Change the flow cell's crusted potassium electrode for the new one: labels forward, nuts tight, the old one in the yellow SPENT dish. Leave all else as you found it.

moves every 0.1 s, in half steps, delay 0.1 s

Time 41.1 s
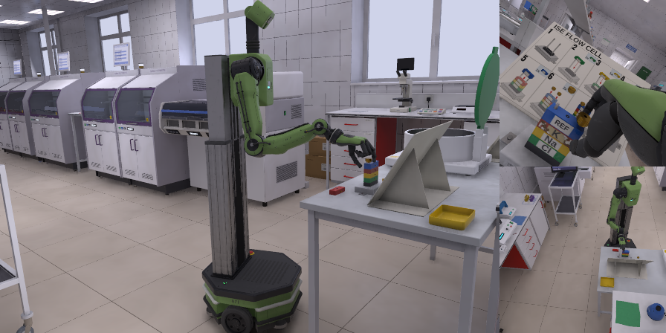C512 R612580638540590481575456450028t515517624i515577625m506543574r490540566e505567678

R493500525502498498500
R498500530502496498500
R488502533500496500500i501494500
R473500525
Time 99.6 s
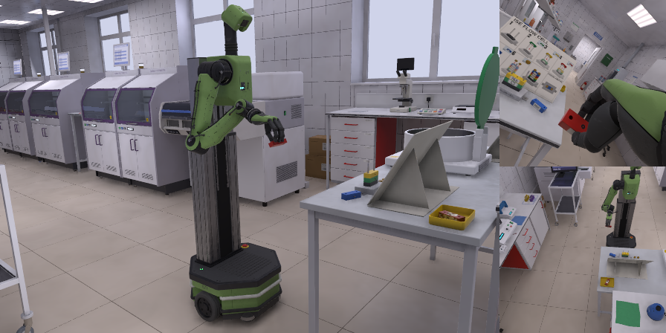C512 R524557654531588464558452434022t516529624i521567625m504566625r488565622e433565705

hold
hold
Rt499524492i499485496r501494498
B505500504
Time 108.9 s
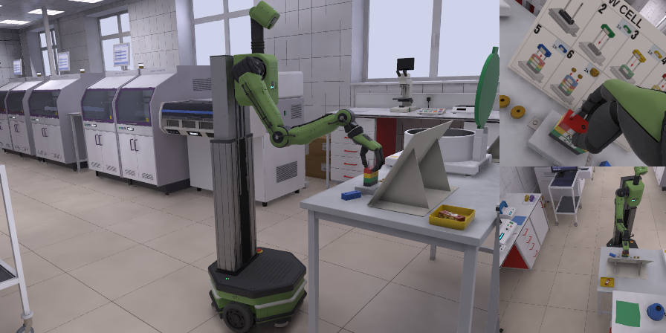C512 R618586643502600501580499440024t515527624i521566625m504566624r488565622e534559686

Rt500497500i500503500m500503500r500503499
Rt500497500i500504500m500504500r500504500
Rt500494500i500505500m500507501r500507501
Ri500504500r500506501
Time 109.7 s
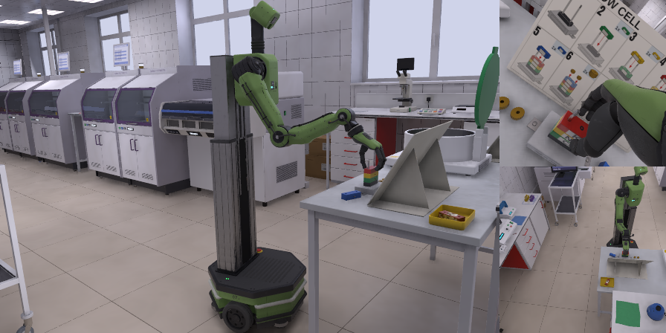C512 R618584643502600500580499440044t515517624i521576625m504576625r488576621e534559686

R489422491500504504500
R469444472500514502500
R449478452500526500500
R439498440502532500500
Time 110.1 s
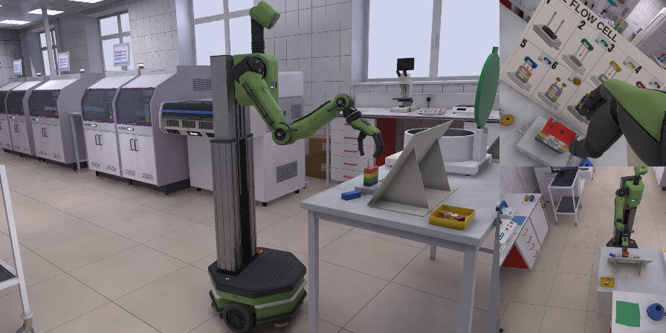C512 R612571637501600500574499433046t515516624i521577625m504577625r488578622e534556680

R437500440502534500500
R438502442500532500500
R440508445500532502500
R448528449500526502500
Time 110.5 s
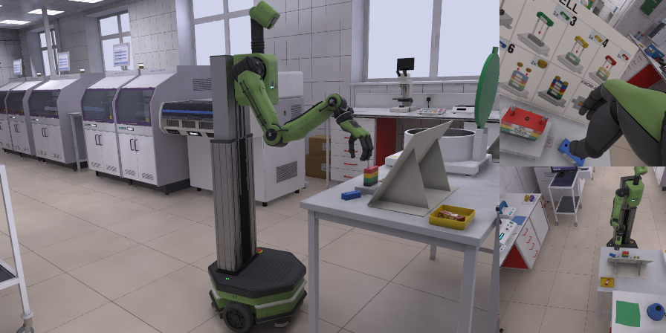C512 R601572626501600500558500419046t515516624i521577625m504577625r488578622e527556674

R457550459500518502500
R473576475
R489586489498498500500
R496578498498494500500
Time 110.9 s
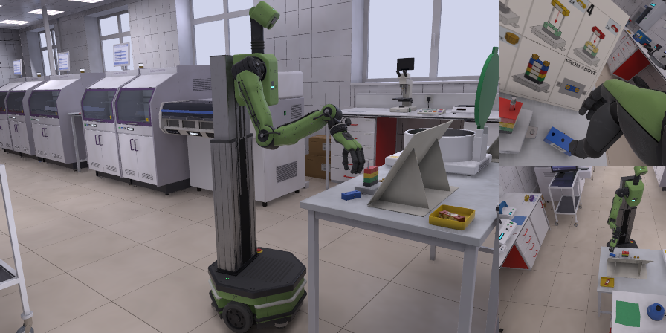C512 R594586619500600500549500413046t515516624i521577625m504577625r488578622e517559671

R498558502498494500500
R500532502
R500512500
hold
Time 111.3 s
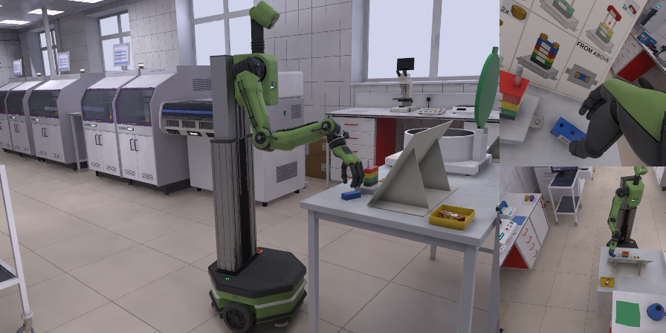C512 R593594619500600500552500415046t515516624i521577625m504577625r488578622e516560673

R500500500500500500500
hold
R502512500500498500500
R502524500
R502532500500496500500
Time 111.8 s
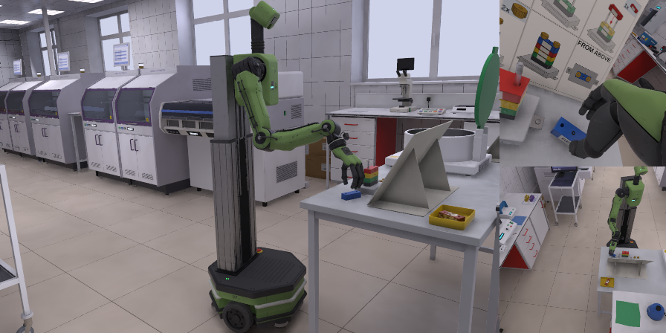C512 R594596619500600500553500415046t515516624i521577625m504577625r488578622e516560673

R502532500
R500530500500496500500
R500524500t500504500i500497500m500497500r500497500
R500516500t500512500i500489500m500489500r500488500
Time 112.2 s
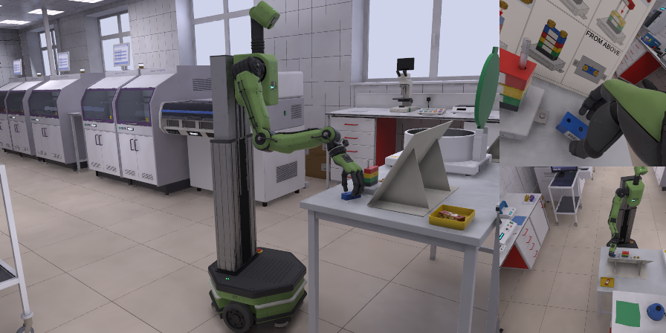C512 R594603619500600500555500416046t515516624i521577625m504577625r488577622e515561675

R500510500t500512500i500489500m500489500r500488500
R500506500t500504500i500496500m500496500r500495500
R500504500t501505499i500498499m501500500r500497500
Rt502515496i499492498m501498499
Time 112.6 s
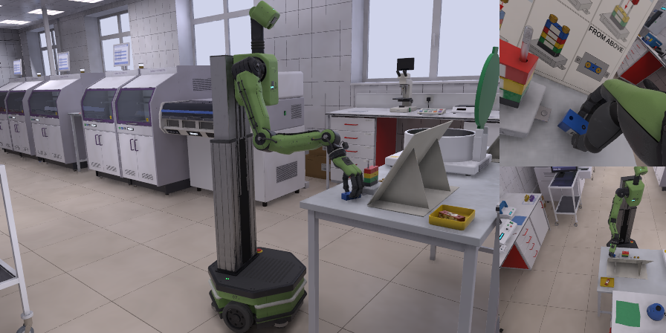C512 R594605618500600500555500416027t515526624i521568625m504568625r488567622e515561675

Rt502525492i499487496m500494498
Rt502524492i499486496m500493498r500495499
Rt502522493i500485496m500493498
R500498500t501516495i500489497m500495498
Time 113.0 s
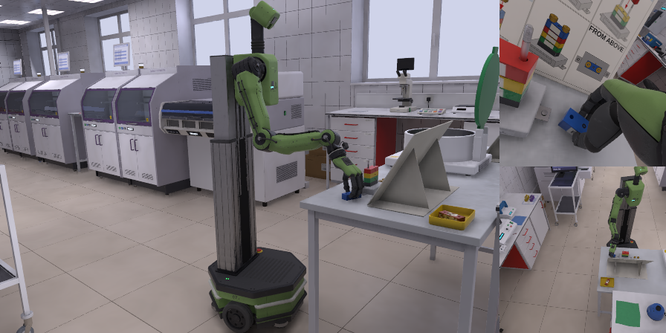C512 R594605618500600500555500416023t515529624i520567625m504567624r487565622e515561675

R500478502m500496499
R500450502500504500500
R500420500500508500500t500517495
R502400500500508500500
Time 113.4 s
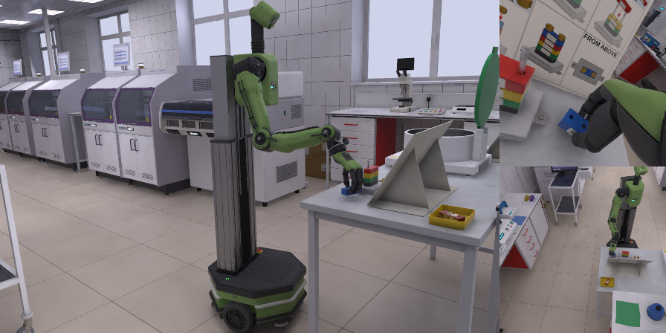C512 R594598619500600500553500415023t516529624i521567625m504566625r487564622e515561674

R504392502500508500500t500518494i500488497m501496499
R509394507502508500500t500521493i500487496m501495498
R524412521502496500500t501524492i500485496m501494498r501496499
R542438539500482500500t501525491r501495498
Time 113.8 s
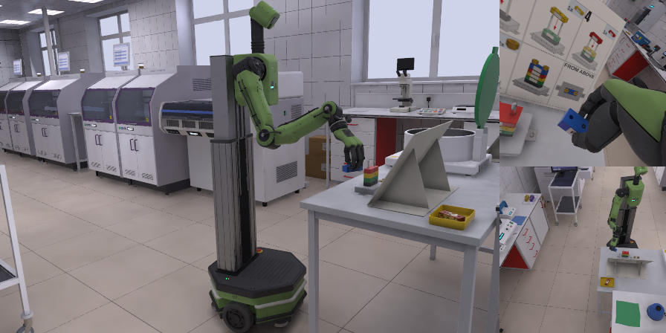C512 R596574621501600500550500413023t516529624i521566625m504566625r488565622e522556670

R554468555500472500500t500523492i499486496
R563488562500466500500t500517495i499490497m500496499r500496499
R569498565500464500500r500497499
R569498567500464500500
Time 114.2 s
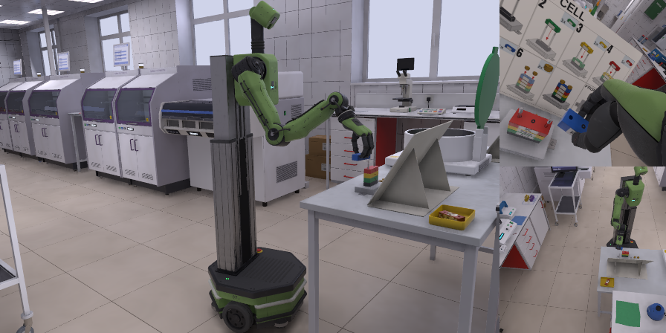C512 R606570631500600500566500425023t516528624i521566625m504566625r488564622e529556675

R559498559500470500500
R547500548500476500500
R529500528500486500500
Rt499517495
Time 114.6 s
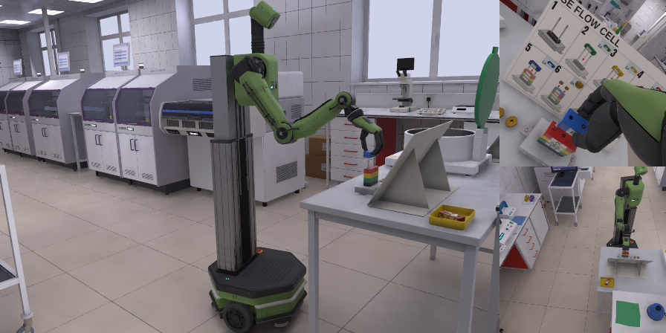C512 R618570642500600500580500440023t516528624i521566625m504566625r488564622e538555682

hold
hold
R500508502
R500514502
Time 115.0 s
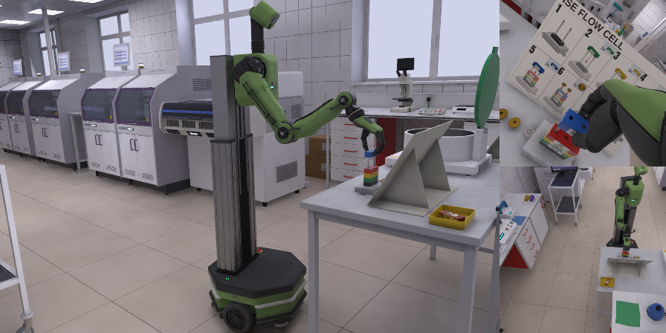C512 R618570643500600500581500441023t515528624i521566625m504566625r488565622e539555683

R498518500
R498514500
R500512500
R500508500
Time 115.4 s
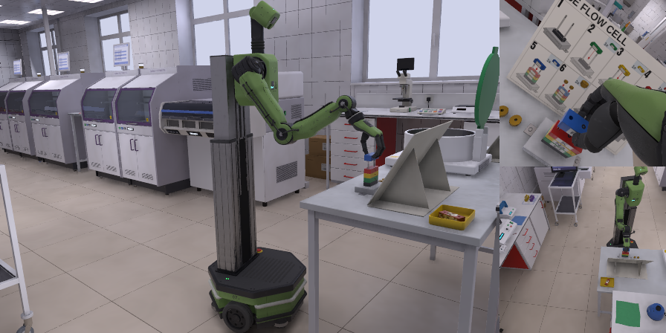C512 R618573643500600500581500441023t515528624i521566625m504566625r488565622e538556684

R500504500
hold
R500500500
hold
R500502500
R500512500
R500522500
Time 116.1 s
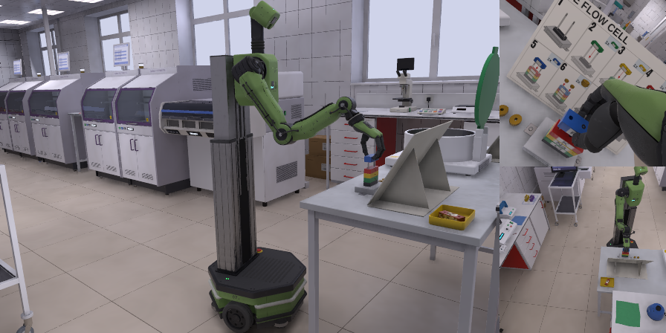C512 R618574643500600500581500441023t515528624i521566625m504566625r488565622e537556684

R500528500
R500528502500500500500t500519494
R500534500t501522493i499489497
R500536500t501518495i500491498
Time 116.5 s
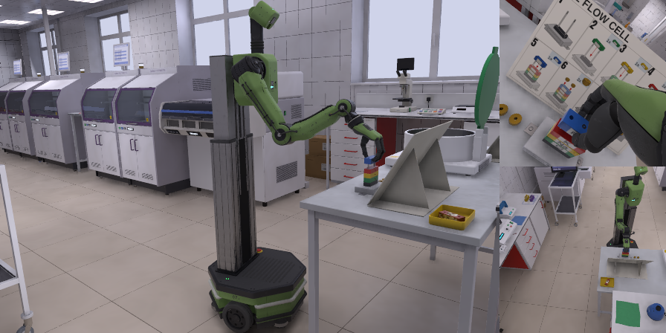C512 R618577643502600500581498441023t515528624i521566625m504565624r488564621e536557684

R500538500t500506499i500497500m500499500r500499500
Rt500499500i500501500m500501500r500501500
Rt500498500i500502500m500502500r500502500
R498496502t500498500i500504500m500504501r500504500
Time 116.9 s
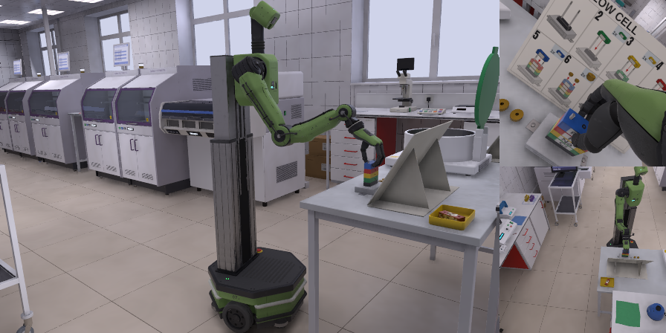C512 R618582642500600501581500441025t515526624i521566625m504565624r488564621e535558685

R500496502t500497500i500504500m500505500r500505500
R502492500t500495500i500505500m500506500r500508500
R502476500t500495500
R500458500m500503501
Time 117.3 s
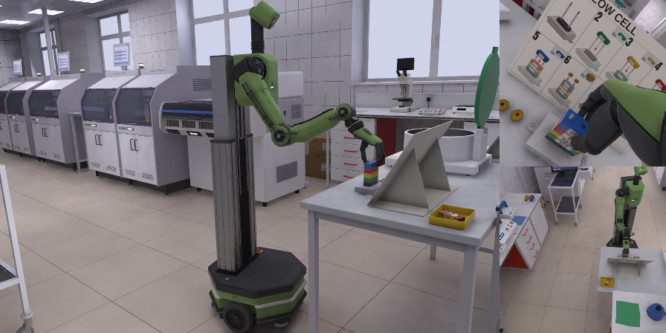C512 R618580643500600500581500441036t515522624i521572625m504572625r488572622e536557685

R500452500i500501500
R500456500
R500474500
R500490500
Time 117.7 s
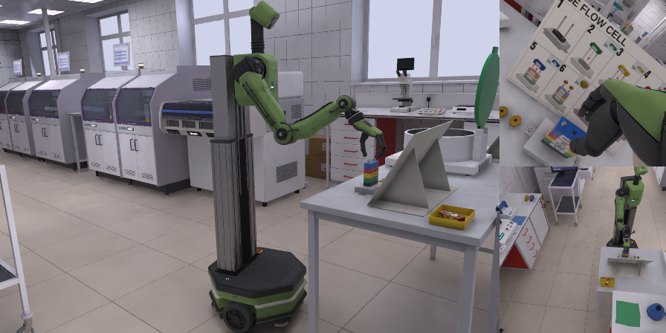C512 R618572643500600500581500441040t515519624i521574625m504574625r488575622e538556684

hold
hold
Ri500502501
Rt500493502i499510502m500490495r500495498
Rt500481501i497520501m501478479r500481487
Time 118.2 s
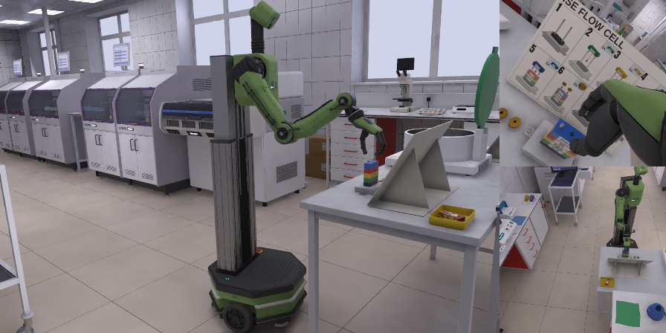C512 R618571643500600500580500441042t515517625i521578627m504571624r488573621e538555683

Rt500474499i495525498m502472461r502466464
Rt500477497i495520496m502482458r502473456
Ri497511497m501494474r502488465
Rm500499490
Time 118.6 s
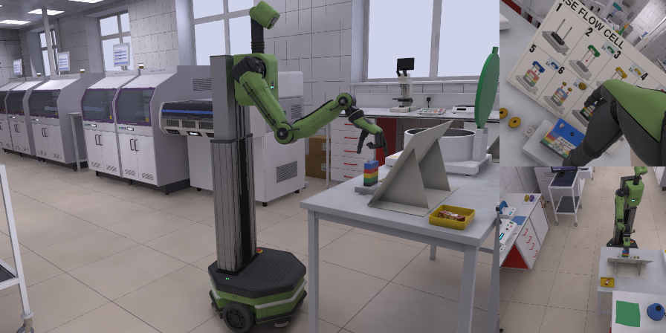C512 R618571643500600500580500441067t515491624i516603624m506544580r490540579e538555683

Rm500500497r501499493
Rr500501495
hold
R509500511500494500500t500514502i500485502
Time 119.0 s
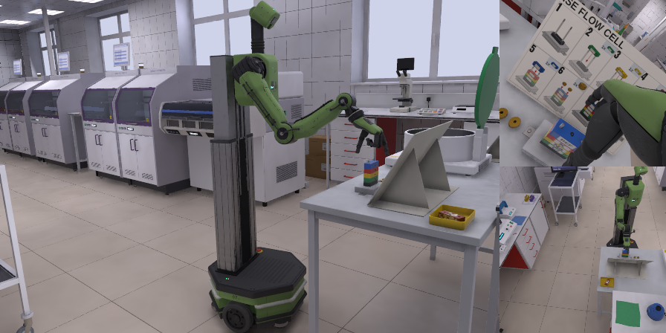C512 R618571643500600500580500441072t515488623i515606624m506544575r490540567e538555683

R523500529500486500500t500517502i500482502
R540500551500478500500t500515501i500485501
R556500571500470500500t500510500i500488500
R567500582500466500500t500511500i500489500
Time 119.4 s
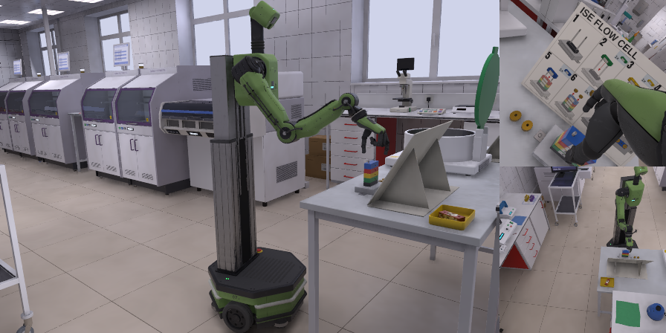C512 R624571650500600500587500451046t515505625i515587626m506544575r490540566e542555687

R568502587500464500500t500502500i500498500
R563516580500468500500t500509499i500494499m500500499r500500499
R552540569500474500500t500501500i500496500r500500501
R537568549500482498500t500503500i500495500r500500501
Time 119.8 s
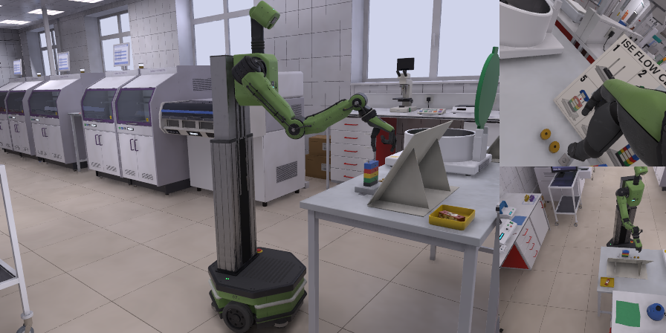C512 R638573667499600500596501473032t515514624i515578625m506544574r490540565e551551697

R517590524i500500501
R505592509500500498500t501512498i501489498m500500499r500500498
R500576502t500503500i500499500m500500501r500500499
R500548500t500506499i500495499m500499500
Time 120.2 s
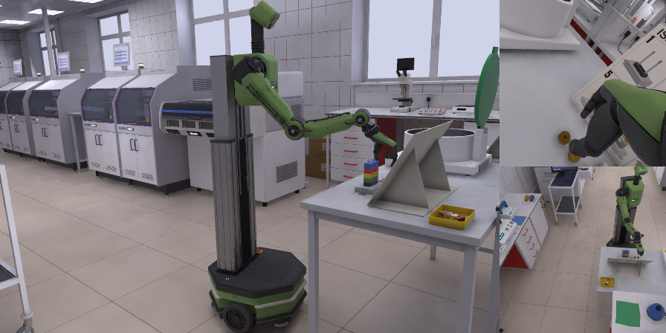C512 R641591672500600500598500478022t516520624i516571625m506544573r490540565e550553701

R498522500500502500500t499497501i499505501m500500501r500500501
hold
hold
hold
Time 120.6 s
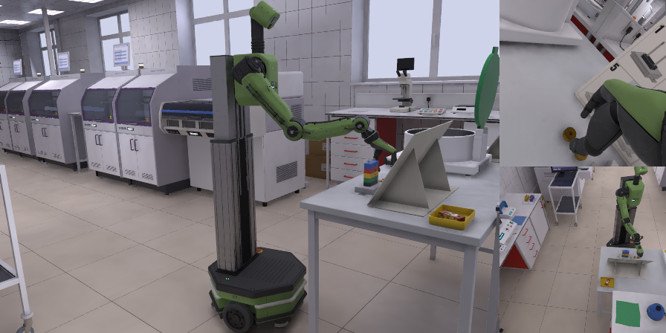C512 R641595672500600500597500477026t515518625i515575626m506544574r490540566e549553701

hold
R502514500
R502528500
R500534500
R500532500
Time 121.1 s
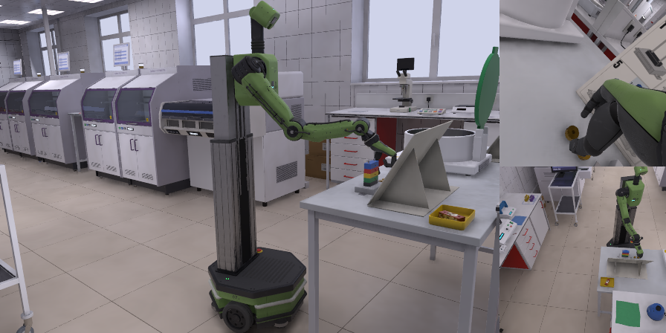C512 R641600672500600500597500477027t515518625i515575626m506544574r490540566e549554701

R500528500500502500500
R500522500t500506500i500494500
R500516500t500514500i500487500
R500510502t500513500i500487500
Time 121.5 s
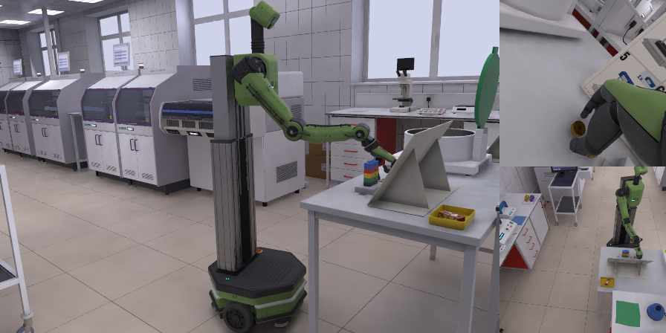C512 R641605672500600500597500476022t515521625i515572626m506544574r490540566e549554701

R500504502t501506499i501494499m500500499
R500502502t501510497i501490497m500500497r500500497
Rt501515495i502485495
R502502500m500500497r500500497
